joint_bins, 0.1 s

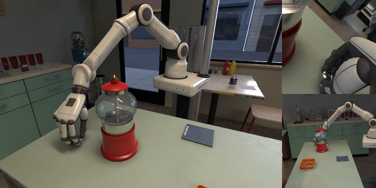R joints 13 50 83 47 31 -92, 783 -64 21, 0 0 -100, 91 42 0, 22, tips 21 44 176, 34 86 178, 9 87 178, -14 57 88, -30 56 80. Torso joints 589. Base. Camera 1019 505 450, -70 -61 -38, -65 76 -1

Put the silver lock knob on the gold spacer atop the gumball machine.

128 128 128 128 128 128 12 128 128 128 128 128 128 128 128 128 128 128 127 128 128 127 128 128 128 128
